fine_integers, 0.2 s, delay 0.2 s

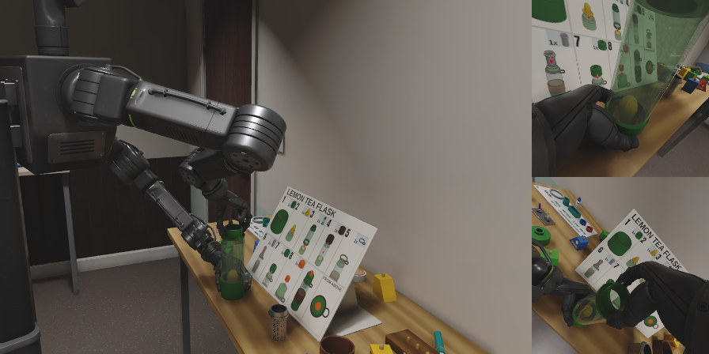R 387 -201 189, 0 0 -100, 99 -15 0, 49, tips 7 8 104, 21 68 106, 7 70 106, -8 36 47, -18 36 43. L 388 -201 23, -45 -68 -58, -83 55 0, 55, tips 14 -5 105, 21 -73 105, 5 -73 105, -8 -36 47, -19 -36 43. Base. Camera -244 -1038 586, 64 73 -24, 75 -66 2
38669,-20106,18943,23826,20396,6,4865,701,757,10417,2131,6796,10555,690,6968,10602,-843,3584,4665,-1843,3566,4256,38769,-20057,2322,10667,-19810,5415,5540,1356,-504,10466,2061,-7263,10537,460,-7345,10500,-818,-3618,4732,-1858,-3553,4261,0,0,0

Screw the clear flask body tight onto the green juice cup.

38549,-20208,19075,16767,26469,56,6280,1210,158,10421,2031,7696,10555,570,7688,10488,-838,3552,5160,-1855,3381,4772,38842,-20057,2346,10695,-19775,5446,4067,1593,-3575,9952,1846,-5743,10353,449,-5895,10214,-831,-3546,4725,-1834,-3556,4252,-4,-2,-1
